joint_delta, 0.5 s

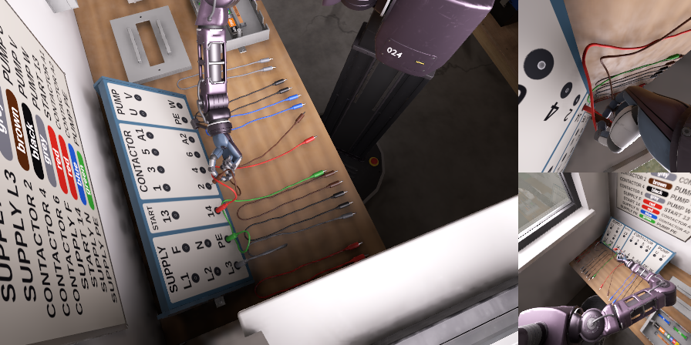R joints 77 71 -123 93 54 26 -102, 530 -295 106, 99 16 2, -11 78 -62, 1, tips 15 29 92, 15 49 92, 5 37 53, -9 36 47, -18 35 43. Torso joints 742. Base. Camera 760 -109 958, -32 -11 -94, -43 90 4

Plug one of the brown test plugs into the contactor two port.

R468486514476519511476499t504527479i506476481m500500500r500500500l501499501 B500500500
